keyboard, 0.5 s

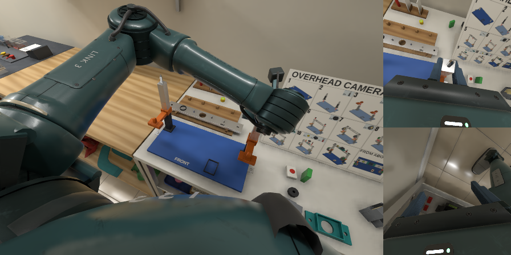R 366 898 -135, 1 100 0, -97 1 -26, 110. L 209 323 325, 30 70 65, 91 0 -42, 24. Base. Head 26 49. Camera 1327, 0 75 66, 100 0 0

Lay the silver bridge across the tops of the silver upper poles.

L> a2 r6 s6 z14
